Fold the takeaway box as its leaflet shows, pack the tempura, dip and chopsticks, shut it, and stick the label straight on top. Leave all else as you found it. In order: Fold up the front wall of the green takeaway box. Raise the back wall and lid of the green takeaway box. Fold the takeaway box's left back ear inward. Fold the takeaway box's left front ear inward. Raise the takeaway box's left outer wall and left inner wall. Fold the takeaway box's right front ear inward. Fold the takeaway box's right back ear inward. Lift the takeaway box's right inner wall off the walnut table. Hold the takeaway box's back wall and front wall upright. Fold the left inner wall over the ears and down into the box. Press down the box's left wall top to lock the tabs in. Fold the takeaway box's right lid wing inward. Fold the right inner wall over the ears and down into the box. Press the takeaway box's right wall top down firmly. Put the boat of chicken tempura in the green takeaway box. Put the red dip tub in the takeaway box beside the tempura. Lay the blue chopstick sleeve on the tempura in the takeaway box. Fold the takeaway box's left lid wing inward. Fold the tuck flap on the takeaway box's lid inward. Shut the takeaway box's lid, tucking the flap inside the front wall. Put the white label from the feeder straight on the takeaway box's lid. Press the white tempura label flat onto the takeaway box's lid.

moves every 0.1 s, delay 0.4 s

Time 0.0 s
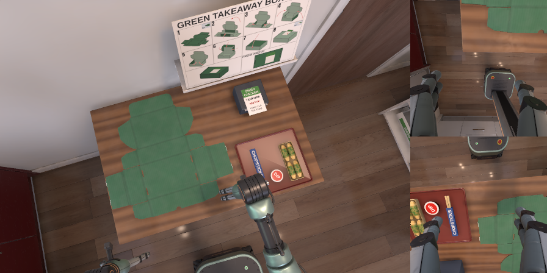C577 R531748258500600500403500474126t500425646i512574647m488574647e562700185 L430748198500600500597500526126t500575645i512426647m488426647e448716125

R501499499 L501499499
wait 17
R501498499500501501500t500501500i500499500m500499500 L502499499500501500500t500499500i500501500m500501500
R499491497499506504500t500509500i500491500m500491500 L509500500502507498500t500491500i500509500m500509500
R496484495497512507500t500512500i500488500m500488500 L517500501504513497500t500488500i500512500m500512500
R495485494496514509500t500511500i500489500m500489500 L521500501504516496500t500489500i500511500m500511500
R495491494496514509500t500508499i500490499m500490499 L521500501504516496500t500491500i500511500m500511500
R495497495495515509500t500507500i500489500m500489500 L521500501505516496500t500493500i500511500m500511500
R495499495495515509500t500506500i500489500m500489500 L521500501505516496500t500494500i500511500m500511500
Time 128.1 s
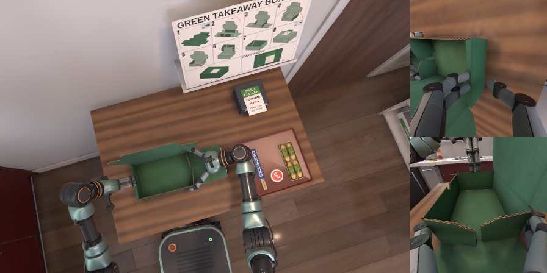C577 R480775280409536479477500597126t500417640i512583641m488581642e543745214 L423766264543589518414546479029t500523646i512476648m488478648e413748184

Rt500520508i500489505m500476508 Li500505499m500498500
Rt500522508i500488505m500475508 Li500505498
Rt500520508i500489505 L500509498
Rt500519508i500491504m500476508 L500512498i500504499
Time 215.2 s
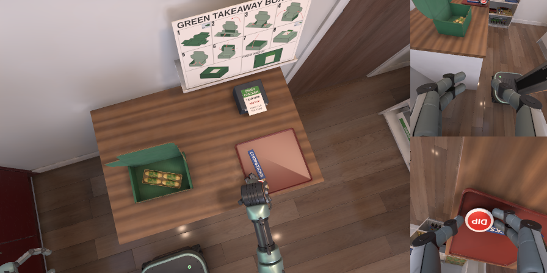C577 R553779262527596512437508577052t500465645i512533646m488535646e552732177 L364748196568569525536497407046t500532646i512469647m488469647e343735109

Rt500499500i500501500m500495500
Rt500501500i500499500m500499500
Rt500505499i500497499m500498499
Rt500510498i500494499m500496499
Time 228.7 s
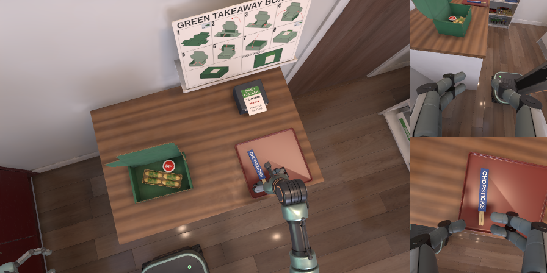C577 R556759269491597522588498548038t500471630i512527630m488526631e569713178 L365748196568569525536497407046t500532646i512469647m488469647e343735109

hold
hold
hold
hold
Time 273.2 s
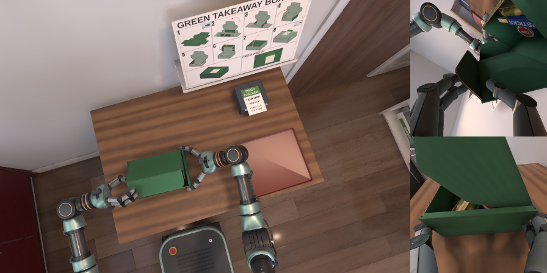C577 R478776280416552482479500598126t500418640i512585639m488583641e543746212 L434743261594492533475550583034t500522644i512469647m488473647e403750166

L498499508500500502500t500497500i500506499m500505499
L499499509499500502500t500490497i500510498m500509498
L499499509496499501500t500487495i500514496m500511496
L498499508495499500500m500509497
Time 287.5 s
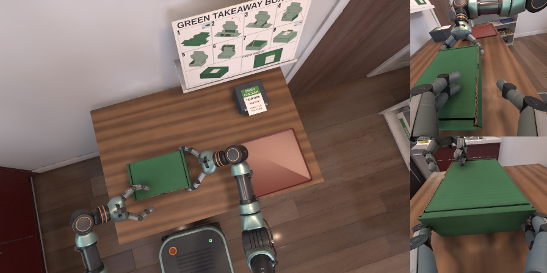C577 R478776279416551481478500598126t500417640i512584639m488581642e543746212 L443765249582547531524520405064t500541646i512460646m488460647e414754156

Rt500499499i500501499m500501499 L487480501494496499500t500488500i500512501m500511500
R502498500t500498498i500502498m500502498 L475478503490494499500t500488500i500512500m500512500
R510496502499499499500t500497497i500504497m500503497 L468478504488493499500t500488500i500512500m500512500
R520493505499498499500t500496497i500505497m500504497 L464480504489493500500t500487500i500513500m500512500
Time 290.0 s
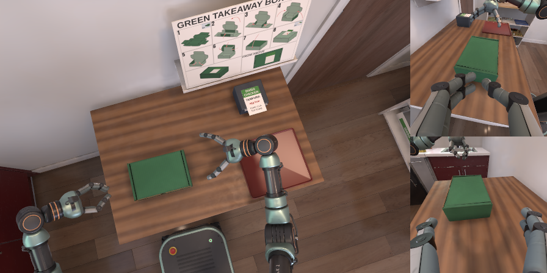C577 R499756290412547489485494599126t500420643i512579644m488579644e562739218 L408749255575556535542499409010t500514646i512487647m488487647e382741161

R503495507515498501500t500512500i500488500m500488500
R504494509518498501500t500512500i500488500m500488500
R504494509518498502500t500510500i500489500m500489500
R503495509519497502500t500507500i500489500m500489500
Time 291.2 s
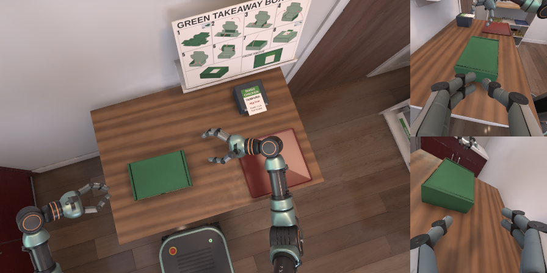C577 R502752299410544507480445581087t500444646i512549647m488549647e566739216 L408749255575556535542499409010t500514646i512487647m488487647e382741161

R503495509518497502500t500508500i500495500m500495500
R504495509518497502500t500511500i500496500m500495500
R503495508516498501500t500512500
R502497505510499501500t500502499i500496499m500495499
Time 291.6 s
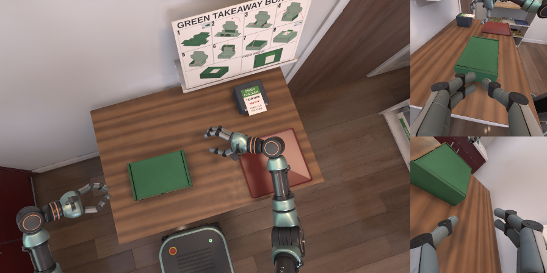C577 R503750304409538516478422559061t500455646i512534647m488534647e568739216 L408749255575556535542499409010t500514646i512487647m488487647e382741161

Rt500508498i500492498m500492498
R500498499501500500500t500503500i500499500m500500499
Ri500502500m500502500
Rm500504501 B500499500
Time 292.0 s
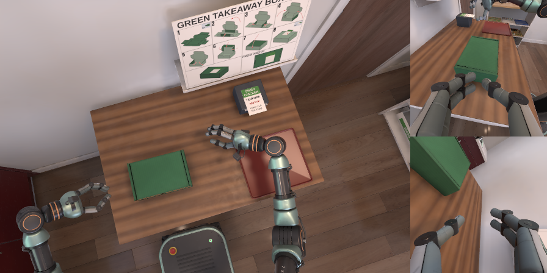C577 R505748308407531521478410537044t500467646i512529647m488528647e568738216 L408750255575556535542499409010t500514646i512487647m488487647e382741161

B501493500
B501481500
B502466500
B503453500
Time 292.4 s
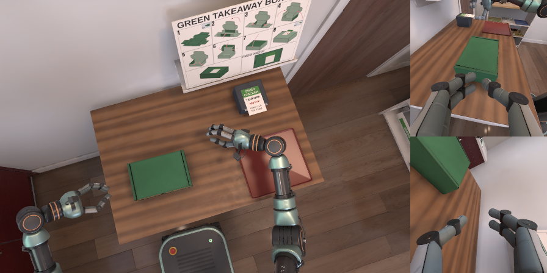C577 R505748308407530522478409535038t500471646i512527646m488526646e568738217 L408749255575556535542499409010t500514646i512487647m488487647e382741161

B504445499
B505439499
B505439499
R498499498 B504441500
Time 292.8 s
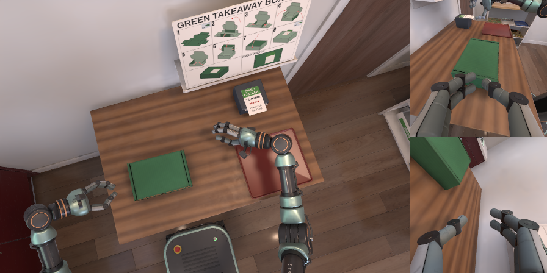C577 R513748311407531522478409535040t500471646i512528646m488528647e575738219 L416750257576556535542499409010t500514646i512487647m488487647e390741163

B503448500
B503455500
B503467499
B502480499
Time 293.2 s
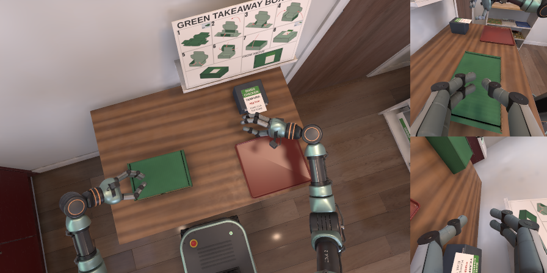C577 R540748320407530522479409536040t500471646i512528646m488528647e599738227 L443749267575556534542499409010t500514646i512487647m488487647e414741172

hold
hold
hold
hold
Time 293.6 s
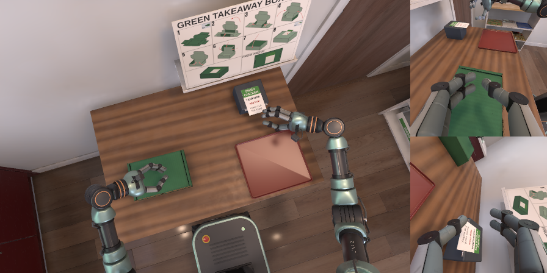C577 R557749326407530522479409536040t500471646i512528646m488528647e618738233 L460749273575556534542500409010t500514646i512487647m488487647e432741178

hold
hold
hold
hold
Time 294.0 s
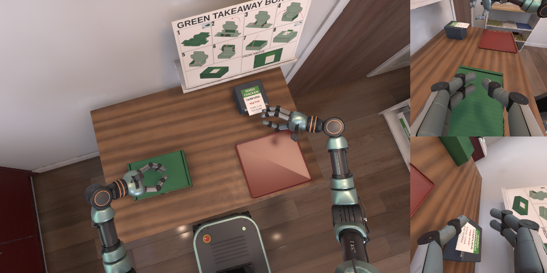C577 R556748326407531522478409535040t500471646i512528646m488528647e620738234 L459750272575556534542499409010t500514646i512487647m488487647e434741179

hold
R500509499506500502500t500501500m500499500
R502520500511500504500t500506499i500497500m500496500
R502526500513501505500t500502500i500498500m500498500
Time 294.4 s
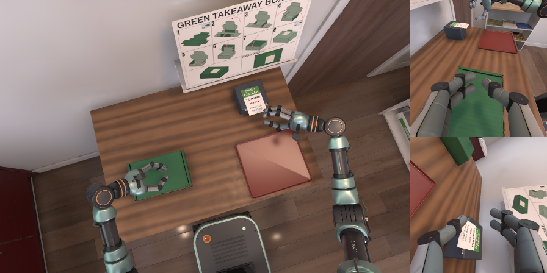C577 R557749326407530522479409536040t500471646i512528646m488528647e620738234 L460749273575556534542499409010t500514646i512487647m488487647e434741179

R501524501513501505500t500506498i500496499m500496499
R500523502512500505500t500499500i500499500m500501500
R499520505511500505500m500501500
R497515510510500504500t500497501
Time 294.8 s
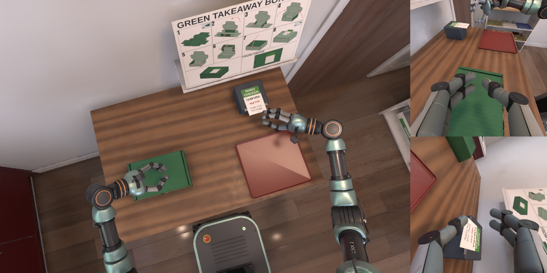C577 R557754326406525525482405526036t500473645i512527646m488526647e619739232 L460749273575556534542499409010t500514646i512487647m488487647e434741179

R496511514508500503500
R495506515505500502500
R495503515503500501500
R495501516
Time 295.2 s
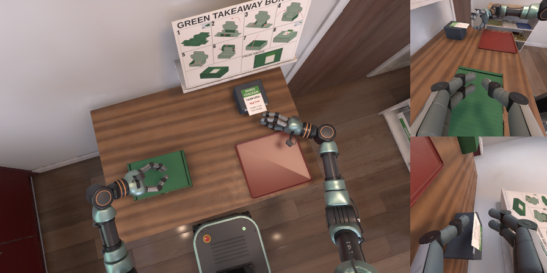C577 R557764328405513529490401509034t500474645i512526646m488526646e615741233 L460749273575556534542499409010t500514646i512487647m488487647e434741179

R496499515
R497498509
R499499501
hold
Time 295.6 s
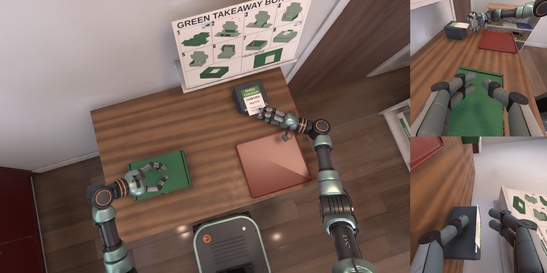C577 R555767336405507529493400502035t500473646i512526646m488526646e608736242 L460749273575556534542499409010t500514646i512487647m488487647e434741179

Rt500504500i500497500m500496500
Rt500505500i500496500m500495500
Rt500505500
Rt500505500i500496500m500495500
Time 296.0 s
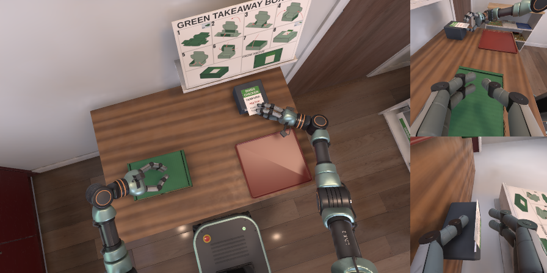C577 R554767339405508529493400502035t500473646i512526646m488526646e605731248 L460750273575556534542499409010t500514646i512487647m488487647e434741179

Rt500505500i500496500m500495500
Rt500505500
Rt500505500i500496500m500495500
Rt500505500i500496500m500495500
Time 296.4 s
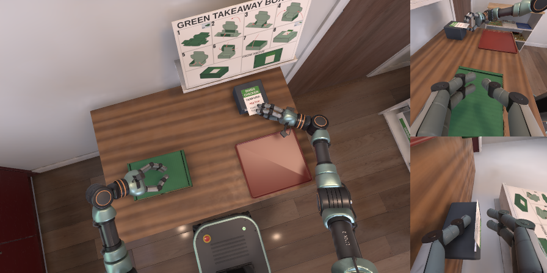C577 R554767339405508529492400502027t500478646i512522646m488522646e605732248 L460750273575556534542499409010t500514646i512487647m488487647e434741179

Rt500505500
Rt500505500i500496500m500495500
Rt500505500i500496500m500495500
Rt500505500m500495500
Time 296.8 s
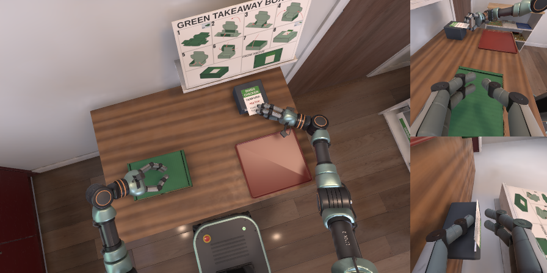C577 R554767339405508529492400502016t500484646i512518646m488516646e605732248 L460749273575556534542499409010t500514646i512487647m488487647e434741179

Rt500505500i500496500m500495500
Rt500505500i500496500m500495500
Ri500496500m500495500
Ri500496500m500499500
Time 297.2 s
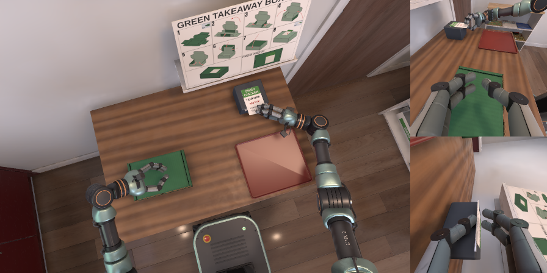C577 R554767339405508529492400502006t500489646i512514646m488511647e605732248 L460749273575556534542499409010t500514646i512487647m488487647e434741179

Rt500505497i500498499m500496498
Rt500511494i500494497m500492496
Rt500515491i500491495m500489494
Rt500514493i500490496
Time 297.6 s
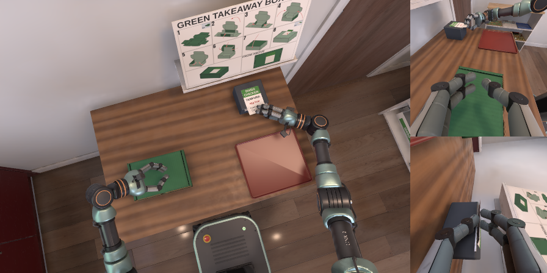C577 R554767339405508529492400502000t500493646i512511646m488507647e605732248 L460749273575556534542499409010t500514646i512487647m488487647e434741179

Ri500490496m500489495
hold
hold
hold
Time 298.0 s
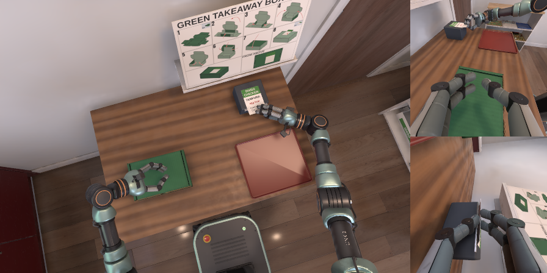C577 R554767339405508529492400502000t500495645i512510646m488506646e605732248 L460750273575556534542499409010t500514646i512487647m488487647e434741179

R501498498
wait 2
R501489499497500499500
R501480499495500498500
R501477498494500498500
R501477497493500498500
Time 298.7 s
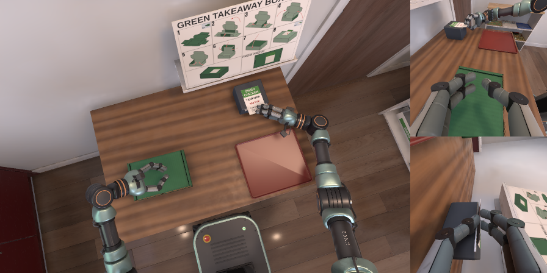C577 R554766339405508529492400502000t500495645i512509646m488506646e605732248 L460750273575556534542499409010t500514646i512487647m488487647e434741179

R501475498492500498500
R501473498491500497500
R501471497489500497500
R501470495488500497500
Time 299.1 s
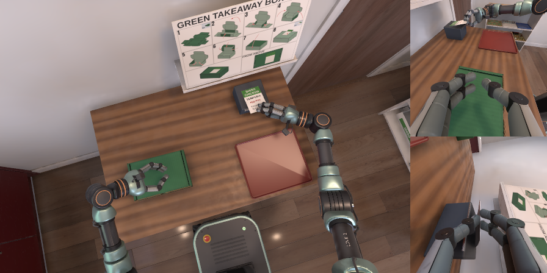C577 R554760339405512528490401509000t500495645i512509646m488506646e608734245 L460749273575556534542499409010t500514646i512487647m488487647e434741179

R501470495487500497500
R501472495488500497500
R501481497493500498500
hold
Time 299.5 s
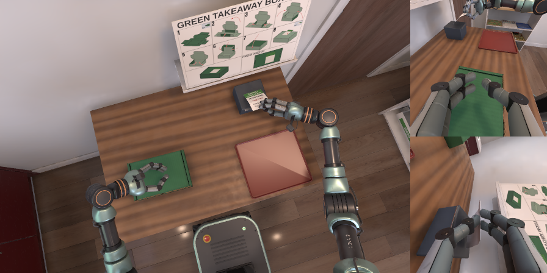C577 R554749338406520526486404522000t500495645i512509646m488506646e612735243 L460750273575556534542499409010t500514646i512487647m488487647e434741179

hold
R500499499500500500500
hold
hold
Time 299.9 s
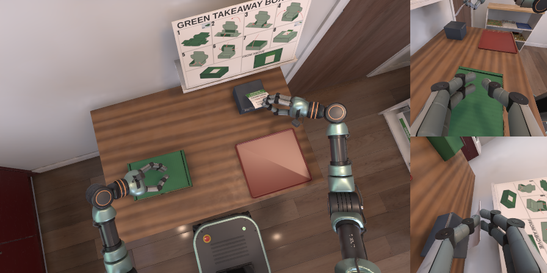C577 R555739337407528523482409537000t500495645i512509646m488506646e614732244 L460749273575556534542499409010t500514646i512487647m488487647e434741179

hold
hold
R500500499
hold
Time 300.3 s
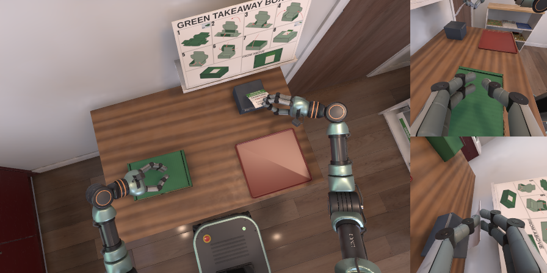C577 R555739337407528523482409538000t500495645i512509646m488506646e614732244 L460749273575556534542499409010t500514646i512487647m488487647e434741179

hold
R500499499
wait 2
R485499487
R470499475499501501500
R464499469
R466498470499502501500
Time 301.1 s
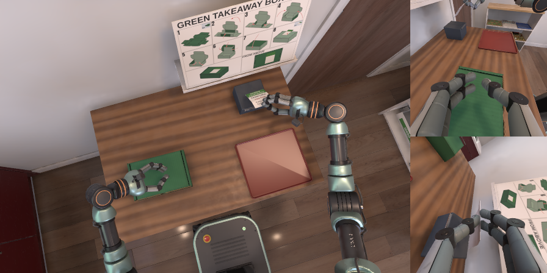C577 R555739337407528523482409538000t500495645i512509646m488506646e614732244 L460749273575556534542499409010t500514646i512487647m488487647e434741179

R465499470
R466500471499501502500
R465500471499501502500
R465499471499501501500
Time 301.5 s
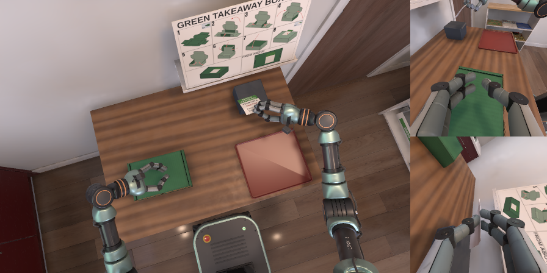C577 R544739329407528523483409539000t500495645i512509646m488506646e611739238 L460749273575556534542499409010t500514646i512487647m488487647e434741179

R466498471499501501500
R465499470499501502500
R466500471
R468500473500501501500
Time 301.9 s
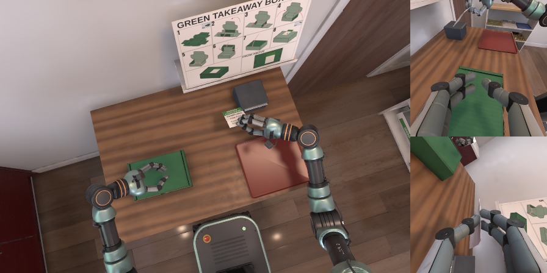C577 R529740316407526526486410541000t500495645i512509646m488506646e602747227 L460750273575556534542499409010t500514646i512487647m488487647e434741179

R481499483
hold
hold
R502499500
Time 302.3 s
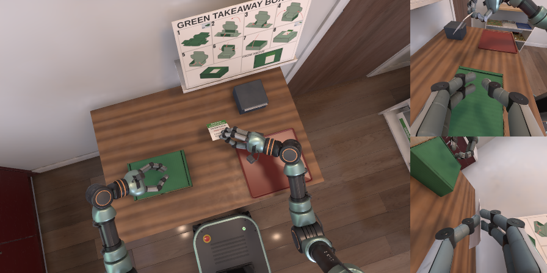C577 R513739304407525527488410542000t500495645i512509646m488506646e587752216 L460749273575556534542499409010t500514646i512487647m488487647e434741179

B500501500
B498506500
B493517500
R499499498 B488530500
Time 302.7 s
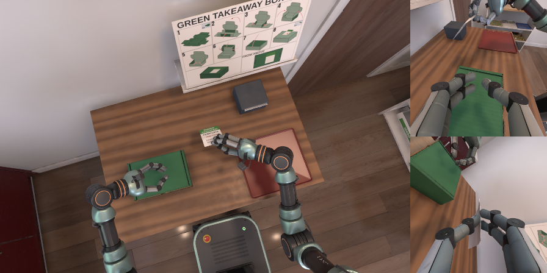C577 R508739300407525528489410542000t500495645i512509646m488506646e581753211 L460750273575556534542499409010t500514646i512487647m488487647e434741179

B484542499
B481550499
B478556500
B477557500
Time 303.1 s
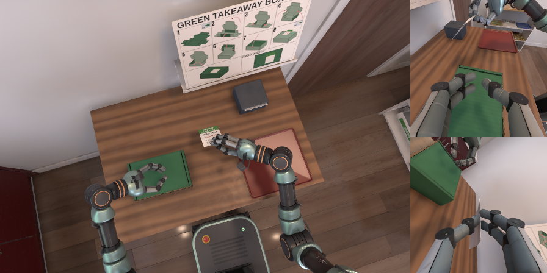C577 R507740299407524527489410542000t500495645i512509646m488506646e578753210 L458750272575556534542499409010t500514646i512487647m488487647e432741177

B477558500
B479554500
B481549500
B484541500
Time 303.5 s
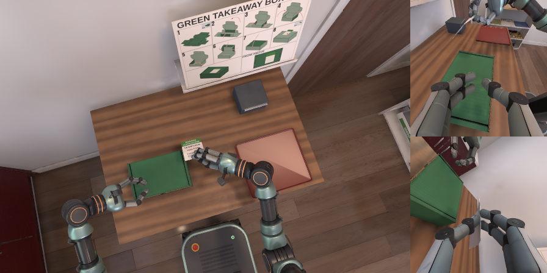C577 R488739285407524528489410542000t500495645i512509646m488506646e561753197 L439750258575556534542499409010t500514646i512487647m488487647e414741164

B488529500
B493518500
hold
hold
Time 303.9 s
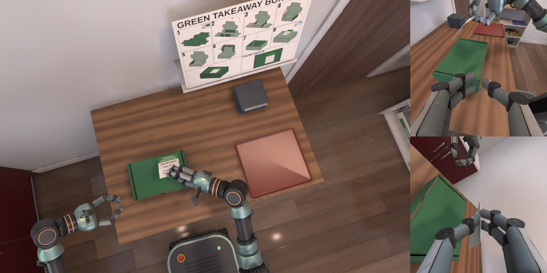C577 R467739270407525528489410542000t500495645i512509646m488506646e540753182 L418750243576556534542499409010t500514646i512487647m488487647e393741149

hold
hold
R498498496500500500500
R499498497
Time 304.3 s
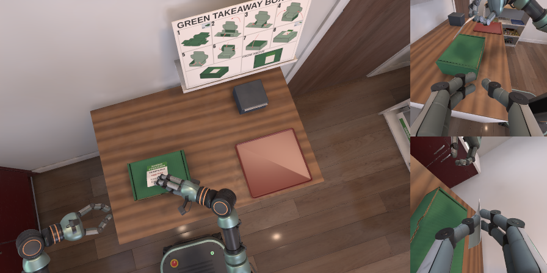C577 R459739264407525528489410542000t500495645i512509646m488506646e533753176 L411749237576556534542500409010t500514646i512487647m488487647e386741144

hold
hold
Rt500512494m500488495
hold
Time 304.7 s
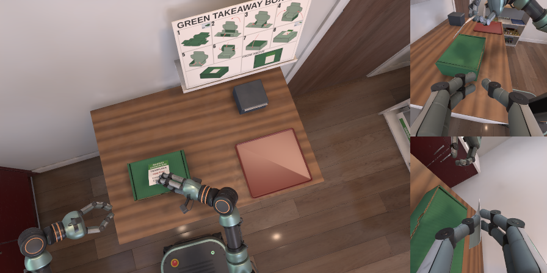C577 R460739265407524528489410542000t500495645i512509646m488506646e533753176 L412750238575556534542499409010t500514646i512487647m488487647e386741144

R501503500 L504499503499499500500
R502515505499500500500 L514499517497497498500
R504525508497500500500 L523499530495495497500
R505527506495500499500 L528499536494494497500
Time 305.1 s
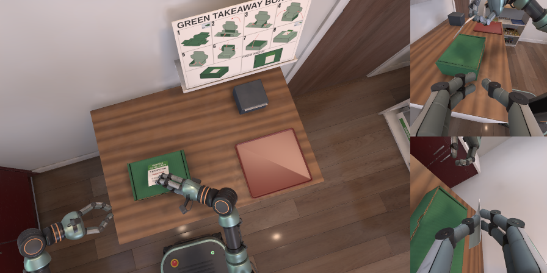C577 R460739265407525528489410542000t500495645i512509646m488506646e533753176 L411750238575556534542499409010t500514646i512487647m488487647e386741144

R505525500494500498500 L528499537494494496500
R503520494493500498500 L527499534494494496500
R502517492492500498500 L526498533494494497500
R501515493491500498500 L525498534494494497500
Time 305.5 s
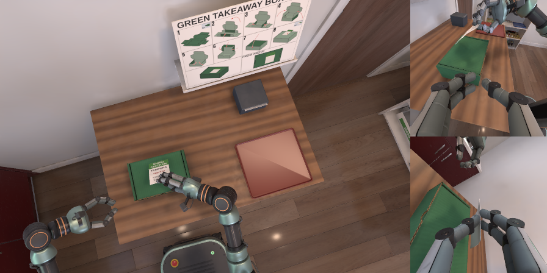C577 R460745267407525527489411544000t500495645i512509646m488506646e534753177 L416750244576555535545494411010t500514646i512487647m488487647e392743151

R501513496491500498500 L526499535494494496500
R501507498495500498500 L526500535494494496500
L524499531494494497500
L514498517
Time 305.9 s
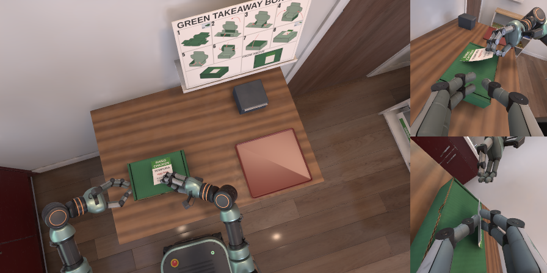C577 R462755266408530524486416553000t500495645i512509646m488506646e536753176 L428750260576554536552483416010t500514646i512487647m488487647e405741166

hold
hold
hold
hold
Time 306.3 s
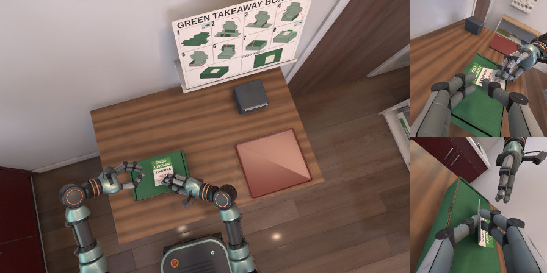C577 R462759265409535522484421560000t500495645i512509646m488506646e535753176 L439750276576554537557472423010t500514646i512487647m488487647e414735178

L517507504
L533515509
L535517509
L526516506
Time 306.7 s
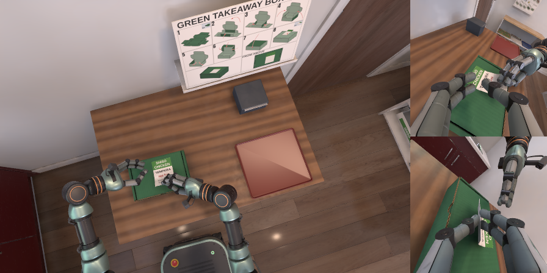C577 R462759265409535522484421560000t500495645i512509646m488506646e535753176 L440750277576554537558472424010t500514646i512487647m488487647e415735179

L515516502
L506515500
L502508499
Rm500487494
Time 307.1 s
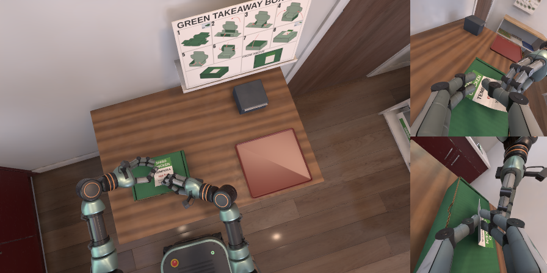C577 R462759265409535522484421560000t500495645i512509646m488506646e535753176 L450755280576554537558472424010t500514646i512487647m488487647e422735181

L500499499
hold
hold
L500500499
